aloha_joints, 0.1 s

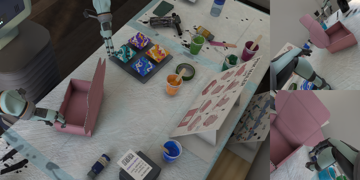R joints 85 85 -102 125 32 -34 88, 482 -233 163, 19 9 -98, 89 41 21, 34, tips 13 16 105, 18 62 105, 3 62 105. L joints 108 80 -131 129 8 -19 101, 428 201 153, 10 -12 -99, -74 66 -15, 81, tips 13 12 103, 20 -107 94, 3 -108 100. Torso joints 248. Base. Camera 928 -532 1089, -24 52 -82, 88 48 5
[1.887, 1.396, -2.293, 2.246, 0.132, -0.325, 1.756, 1.00, 0.013, 0.012, 0.103, 0.020, -0.107, 0.094, 0.003, -0.108, 0.100, 1.490, 1.476, -1.773, 2.183, 0.560, -0.597, 1.538, 0.42, 0.013, 0.016, 0.105, 0.018, 0.062, 0.105, 0.003, 0.062, 0.105, 0.248, 0.000, 0.000, 0.000]

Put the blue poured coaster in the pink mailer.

[1.906, 1.299, -2.323, 2.087, 0.259, -0.320, 1.789, 1.00, 0.012, 0.012, 0.103, 0.020, -0.108, 0.094, 0.003, -0.108, 0.101, 1.490, 1.477, -1.773, 2.184, 0.560, -0.598, 1.538, 0.42, 0.013, 0.016, 0.105, 0.018, 0.062, 0.105, 0.004, 0.062, 0.105, 0.248, 0.000, 0.000, 0.000]
